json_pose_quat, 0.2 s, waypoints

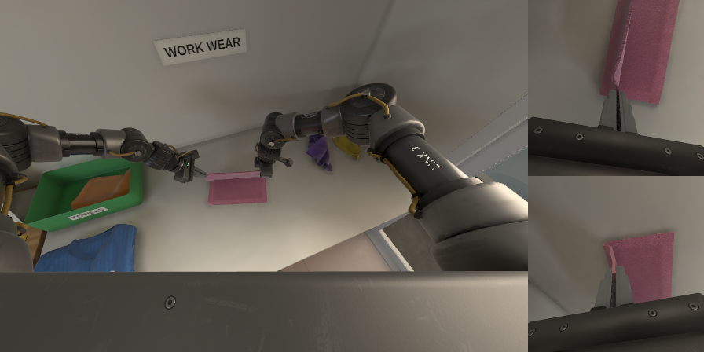R 571 3 117, 23 11 -97, -97 -5 -24, 3. L 550 264 121, 23 -41 -88, -97 -4 -24, 2. Base. Head 0 56. Camera 122 0 748, 56 0 -83, 0 -100 0
{"right": {"position": [0.571, 0.003, 0.117], "rotation": [0.121, -0.724, 0.678, -0.045], "gripper": 0.003}, "left": {"position": [0.550, 0.264, 0.121], "rotation": [0.063, 0.683, -0.690, 0.233], "gripper": 0.002}, "base": [0.000, 0.000, 0.000], "head": [-0.001, 0.977]}

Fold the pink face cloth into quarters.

{"right": {"position": [0.535, 0.000, 0.092], "rotation": [0.154, -0.721, 0.672, -0.073], "gripper": 0.004}, "left": {"position": [0.516, 0.261, 0.095], "rotation": [0.006, 0.661, -0.692, 0.289]}}
